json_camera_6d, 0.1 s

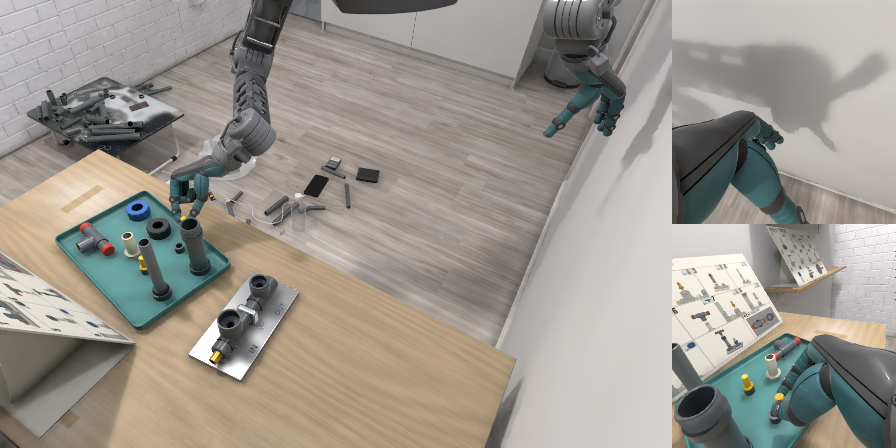R -310 -15 954, -21 97 10, -97 -22 12, 1, tips 15 35 124, 16 57 126, 7 44 65, -10 41 57. L 428 -166 821, -11 69 71, -97 9 -24, 96, tips 15 12 123, 21 -106 124, 4 -106 125, -13 -107 122. Base. Camera 766, 5 -70 -71
{"right": {"position": [-0.310, -0.015, 0.954], "rotation": [-0.137, 0.077, -0.988, -0.969, -0.217, 0.117], "gripper": 0.001, "thumb": [0.015, 0.035, 0.124], "index": [0.016, 0.057, 0.126], "middle": [0.007, 0.044, 0.065], "ring": [-0.010, 0.041, 0.057]}, "left": {"position": [0.428, -0.166, 0.821], "rotation": [0.232, 0.715, -0.659, -0.966, 0.094, -0.239], "gripper": 0.096, "thumb": [0.015, 0.012, 0.123], "index": [0.021, -0.106, 0.124], "middle": [0.004, -0.106, 0.125], "ring": [-0.013, -0.107, 0.122]}, "base": [0.000, 0.000, 0.000]}

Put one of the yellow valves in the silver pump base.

{"right": {"position": [-0.271, -0.037, 0.942], "rotation": [-0.013, 0.122, -0.992, -0.992, -0.124, -0.002], "gripper": 0.000, "thumb": [0.016, 0.045, 0.121], "index": [0.017, 0.047, 0.123], "middle": [0.007, 0.044, 0.064], "ring": [-0.010, 0.041, 0.057]}, "left": {"position": [0.428, -0.166, 0.822], "rotation": [0.232, 0.716, -0.659, -0.967, 0.094, -0.239], "gripper": 0.096, "thumb": [0.015, 0.012, 0.123], "index": [0.021, -0.106, 0.124], "middle": [0.004, -0.106, 0.125], "ring": [-0.013, -0.107, 0.122]}, "base": [0.000, 0.000, 0.000]}
